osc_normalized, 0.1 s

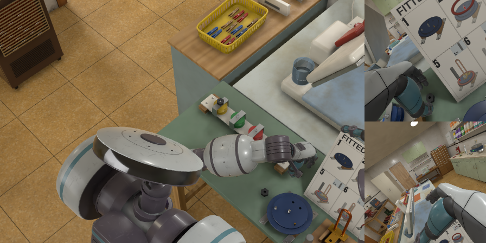R 619 -284 1386, 43 77 -47, 87 -50 -2, 119, tips 21 -14 152, 30 130 154, 6 130 155. L 678 -87 853, 0 0 -100, -99 15 0, 50, tips 22 -23 153, 33 -94 155, 9 -93 154. Camera -258 -520 2547, 39 44 -81, 68 -73 -6

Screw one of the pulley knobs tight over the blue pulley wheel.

[0.000, 0.000, 0.000, 0.000, 0.000, 0.000, -1.00, 0.000, 0.000, 0.000, 0.000, 0.000, 0.000, 0.000, 0.000, 0.000, 0.000, 0.000, 0.000, 0.000, 0.000, 0.000, 0.29, 0.000, -0.038, -0.006, 0.000, 0.022, -0.006, 0.000, 0.015, -0.006]
